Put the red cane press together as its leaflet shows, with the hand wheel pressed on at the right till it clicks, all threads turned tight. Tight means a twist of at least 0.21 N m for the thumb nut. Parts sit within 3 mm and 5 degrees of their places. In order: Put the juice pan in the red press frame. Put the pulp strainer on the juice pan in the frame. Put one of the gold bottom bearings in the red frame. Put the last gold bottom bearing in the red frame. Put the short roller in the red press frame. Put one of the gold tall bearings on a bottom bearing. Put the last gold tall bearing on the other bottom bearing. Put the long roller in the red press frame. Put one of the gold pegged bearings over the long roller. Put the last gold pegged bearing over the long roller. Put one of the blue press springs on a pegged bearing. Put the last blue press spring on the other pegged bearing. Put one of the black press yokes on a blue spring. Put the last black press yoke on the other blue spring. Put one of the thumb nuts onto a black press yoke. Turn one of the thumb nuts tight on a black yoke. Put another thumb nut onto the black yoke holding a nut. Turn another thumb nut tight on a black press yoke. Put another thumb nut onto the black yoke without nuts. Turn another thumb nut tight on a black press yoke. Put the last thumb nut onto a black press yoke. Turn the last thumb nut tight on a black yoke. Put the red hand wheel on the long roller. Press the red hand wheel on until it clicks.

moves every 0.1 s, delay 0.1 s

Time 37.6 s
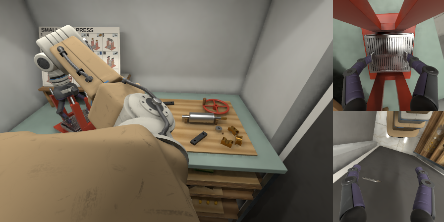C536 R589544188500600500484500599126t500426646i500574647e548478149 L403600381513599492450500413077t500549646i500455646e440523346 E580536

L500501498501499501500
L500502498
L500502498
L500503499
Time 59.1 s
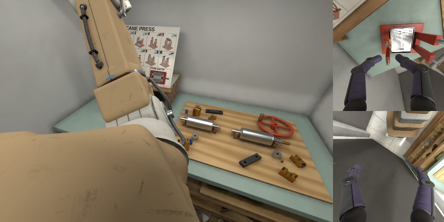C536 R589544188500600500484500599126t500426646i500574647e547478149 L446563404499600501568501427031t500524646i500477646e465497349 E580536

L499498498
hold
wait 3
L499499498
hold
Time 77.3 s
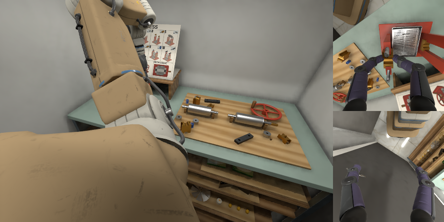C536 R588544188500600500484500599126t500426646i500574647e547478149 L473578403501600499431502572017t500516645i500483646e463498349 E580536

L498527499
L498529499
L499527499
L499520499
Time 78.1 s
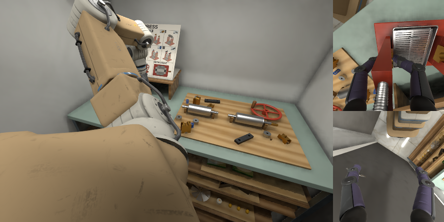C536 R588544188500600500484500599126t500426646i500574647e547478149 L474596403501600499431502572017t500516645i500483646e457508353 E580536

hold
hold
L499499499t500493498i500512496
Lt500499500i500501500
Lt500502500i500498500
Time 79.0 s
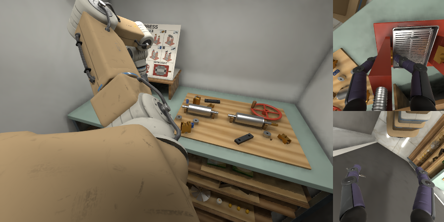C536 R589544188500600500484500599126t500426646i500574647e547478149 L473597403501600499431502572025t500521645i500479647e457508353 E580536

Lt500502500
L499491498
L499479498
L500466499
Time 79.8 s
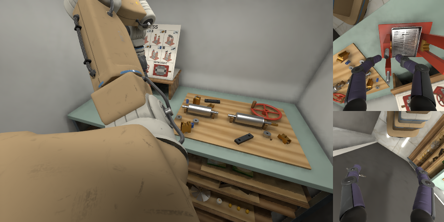C536 R589544188500600500484500599126t500426646i500574647e547478149 L473575403501600499431501572032t500524646i500476647e462498349 E580536

L524459499500497500500t500524501i500476500e535480495
L538473499499494500500t500534500i500466499e536486498
L547488499500492500500t500538499i500462499e528496504
L550500499500491499500t500525499e521503508
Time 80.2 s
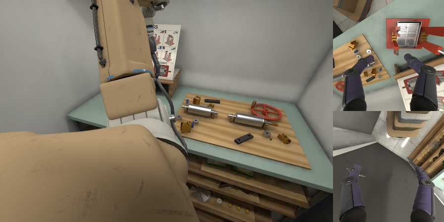C536 R589544188500600500484500599126t500426646i500574647e547478149 L483560403501600499428501569073t500546647i500457648e476489346 E580536

L552506498500491499500e521506510
L551511498500491500500t500504500e522506510
L549516499500491499500t500501500e521508511
L547522499500491499500e520513513
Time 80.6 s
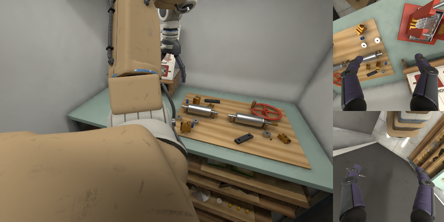C536 R588544188500600500484500599126t500426646i500574647e547478149 L508564403499600499418500557125t500572646i500430646e485491349 E580536

L546528499501491499500
L543530500501492499500
L542533499500491499500
L537531499500491499500
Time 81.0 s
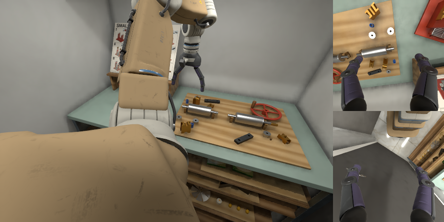C536 R588544188500600500484500599126t500426646i500574647e547478149 L526575403499600500412500547125t500572646i500430646e495497355 E580536

L532529499501492499500
L526524499501494499500
L520518500501496499500
L512511500501497499500
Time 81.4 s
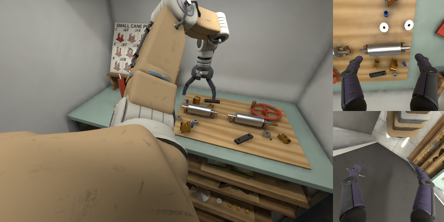C536 R588544188500600500484500599126t500426646i500574647e546478149 L540588402499600499407499537125t500572646i500430646e506506359 E580536

L505504499
hold
hold
hold
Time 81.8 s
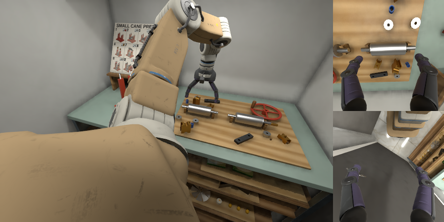C536 R588544188500600500484500599126t500426646i500574647e546478149 L544591403499600500406499534125t500572646i500430646e508508359 E580536

L499511498
L499523498
L499521499
L498514499
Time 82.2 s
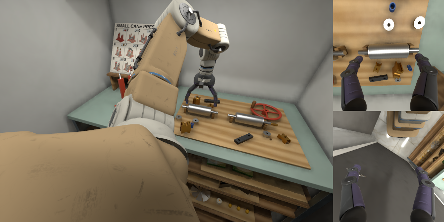C536 R588544188500600500484500599126t500426646i500574647e547478149 L544598403499600500406499534125t500572646i500430646e508510361 E580536

L499510498
L499508498t500498500i500502500
L499506498t500495501i500507502
L499503499t500498500i500502500
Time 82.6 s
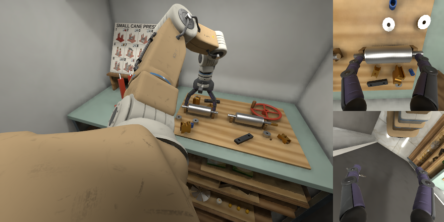C536 R588544188500600500484500599126t500426646i500574647e546478149 L544603402499600500406499534123t500571646i500431647e507513362 E580536

Li500499500
L498499499
Lt500496500i500504500
Li500504500
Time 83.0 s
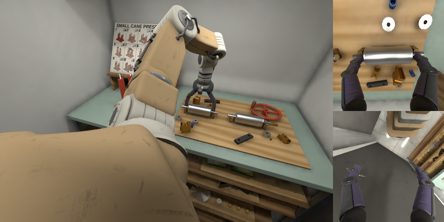C536 R588544188500600500484500599126t500426646i500574647e547478149 L544604402500600500406500534121t500569646i500431647e507514363 E580536

Lt500496500
Lt500497500i500505500
Li500505500
Lt500498500i500505500
Lt500497500i500500501
Lt500495501i500511502
Lt500481502i500533502
Lt500467501i500555496
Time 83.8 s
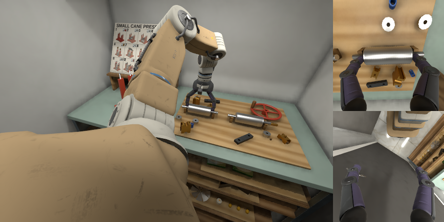C536 R588544188500600500484500599126t500426646i500574647e547478149 L544604403500600500406500534111t500563646i500435646e507514363 E580536

L499499499500500500500t500462499i500560492
Lt500462499
hold
Lt500462498
hold
L499499499
L499497499
L499494499
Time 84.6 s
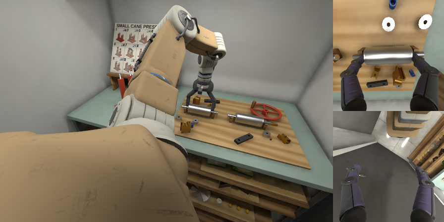C536 R588544188500600500484500599126t500426646i500574647e547478149 L544604403500600500406500534107t500561647i500438647e507514363 E580536

L499489499
L499483498
L500472497
L499462497
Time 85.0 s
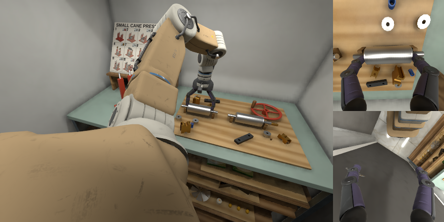C537 R588544188500600500484500599126t500426646i500574647e546478148 L543603402499600500406499534107t500561647i500438647e506513362 E580536

L492447499501502499500
L483443501500503500500
L471448502500505500500
L461458504500507500500
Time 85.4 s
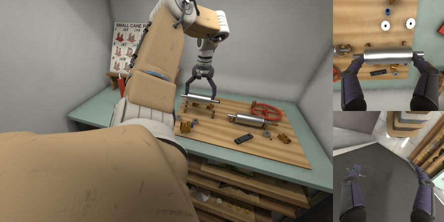C537 R588544188500600500484500599126t500426646i500574647e546478148 L540585403500600500407500537107t500561647i500438647e504504357 E580536

L455461505500507501500
L455461505501507501500
L456463504501508501500
L455464504500508501500
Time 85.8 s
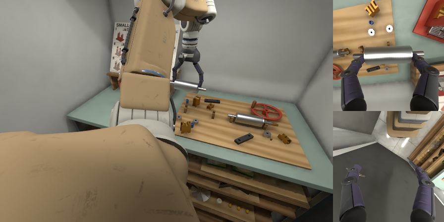C537 R588544188500600500484500599126t500426646i500574647e546478148 L523570405501600500411501546107t500561647i500438647e496496353 E580536

L454467505500507501500
L452468506501507501500
L450472505501507501500
L449475505501507501500
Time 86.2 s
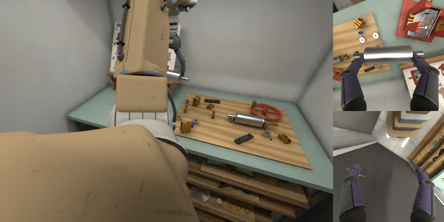C537 R588544188500600500484500599126t500426646i500574647e547478148 L503558409501600499417501556107t500561647i500438647e493491349 E580536

L447480506501508501500
L447485506501508501500
L446490506501507501500
L448495506501507501500
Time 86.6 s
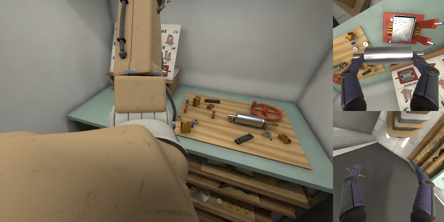C537 R588544188500600500484500599126t500426646i500574647e547478148 L481552412501600500425501566107t500562647i500438647e488492350 E580536

L455509505500506501500
L468524503500504501500
L482538501
L495543499
